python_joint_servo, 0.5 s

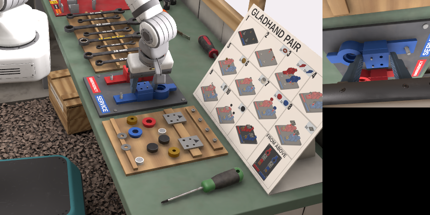R joints 48 37 100 13 61 -154, 418 -328 51, -5 36 -93, -99 -14 0, 51. Torso joints 500. Base. Camera 193 -1447 775, 20 80 -57, 98 -20 5
arm.servo_j([0.835, 0.652, 1.746, 0.234, 1.071, -2.691])
arm.gripper.move(0.051)
torso.move(0.500)
base.move(0.000, 0.000, 0.000)

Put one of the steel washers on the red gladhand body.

arm.servo_j([0.877, 0.601, 1.736, 0.222, 1.092, -2.535])
